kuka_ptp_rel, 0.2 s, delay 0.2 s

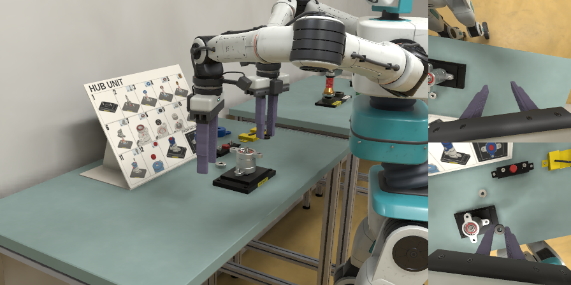R joints 112 11 -109 105 -72 72 -55, 369 -2 118, -1 -1 -100, -61 -79 2, 29. L joints 117 56 -120 102 103 -80 41, 458 309 129, 0 0 -100, 0 100 0, 64. Torso joints 382. Base. Camera 182 1353 531, 23 -92 -31, -97 -25 2

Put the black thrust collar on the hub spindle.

R: PTP_REL {A1 -1.75, A2 -4.44, A3 0.16, A4 -6.79, A5 0.01, A6 0.83, A7 -1.91}
R: GRIP(0.4)
L: PTP_REL {A1 0.02, A2 -0.07, A3 0.01, A4 0.03, A5 0.00, A6 -0.02, A7 0.09}
